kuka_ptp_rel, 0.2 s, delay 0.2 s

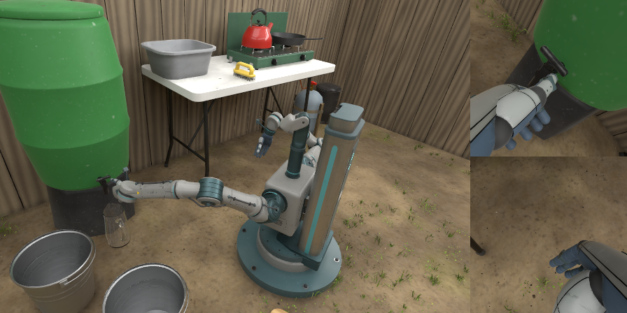R joints 130 97 86 133 66 127 -111, 356 -250 358, 0 70 -72, 40 -66 -64, 93, tips 15 -10 122, 21 103 119, 4 105 123, -13 105 119, -28 101 98. L joints 144 42 0 66 36 -50 31, 686 398 367, 34 -85 -40, -77 -50 40, 0, tips 64 -96 80, 22 -69 105, 5 -72 111, -12 -67 106, -30 -60 93. Torso joints 40. Camera -266 1083 1205, 43 -74 -51, -85 -53 6

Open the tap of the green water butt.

L: PTP_REL {A1 -2.50, A2 -0.91, A3 1.38, A4 -2.66, A5 0.66, A6 -0.76, A7 0.84}
